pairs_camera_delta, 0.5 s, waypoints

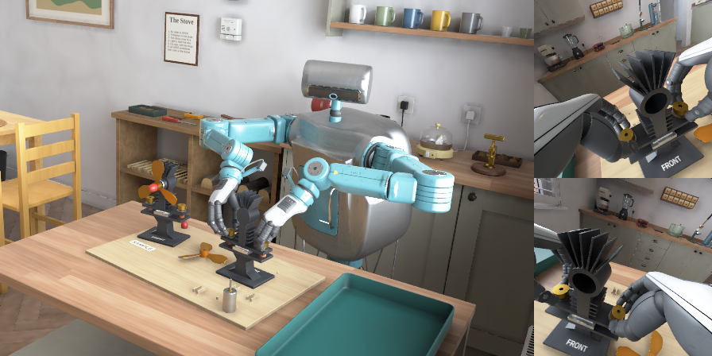R -99 137 1529, 24 97 1, -69 17 -71, 24, tips 15 27 124, 21 67 125, 4 65 124. L -7 163 1463, -35 82 45, 57 -20 80, 25, tips 17 -28 124, 22 -67 126, 4 -67 125. Base. Camera 707, 7 -95 -29

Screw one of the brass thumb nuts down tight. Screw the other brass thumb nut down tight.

R: position x=+0 y=-1 z=-2 rotation rx=+2.2 ry=-36.3 rz=-11.6 grip=-5 thumb thumb_x=+1 thumb_y=+5 thumb_z=+0 index index_x=+0 index_y=-4 index_z=+0 middle middle_x=+1 middle_y=-2 middle_z=+1 | L: position x=-1 y=-1 z=+0 rotation rx=+2.6 ry=-33.5 rz=-9.7 grip=-3 thumb thumb_x=-2 thumb_y=-2 thumb_z=+0 index index_x=-1 index_y=+2 index_z=-1 middle middle_x=+0 middle_y=+3 middle_z=+0 | base forward=+0 left=+0 turn_left=+0.0
